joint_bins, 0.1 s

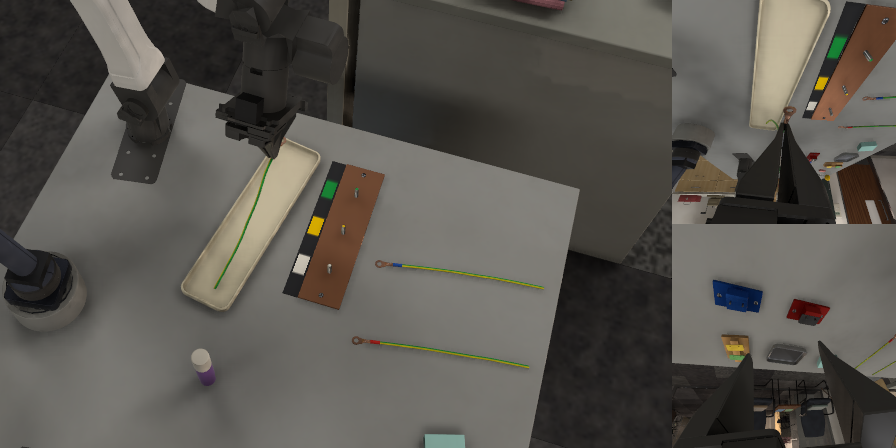R joints -3 -9 113 54 82 -21, 343 -305 122, 38 12 -92, -33 94 -1, 75. L joints 13 -14 117 72 64 -90, 276 212 120, -3 -45 -89, 97 -24 9, 3. Camera 435 -393 1035, -6 48 -87, 99 15 2

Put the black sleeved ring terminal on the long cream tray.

128 128 128 128 128 128 255 120 134 137 121 128 117 0
